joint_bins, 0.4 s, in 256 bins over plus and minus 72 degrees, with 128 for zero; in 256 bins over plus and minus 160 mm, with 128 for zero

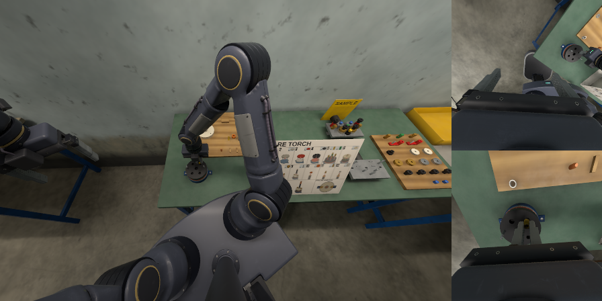R joints -19 40 -3 116 -33 33 75, 390 -102 99, 0 0 -100, -49 -87 0, 11. L joints -14 4 1 92 -19 89 16, 384 226 409, 0 0 -100, 0 -100 0, 110. Torso joints 587. Base. Head -32 59. Camera 30 -35 765, 44 -27 -86, -52 -85 0

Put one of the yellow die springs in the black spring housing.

128 128 128 128 128 127 128 0 128 128 128 128 128 128 128 255 128 128 128 128 128 128
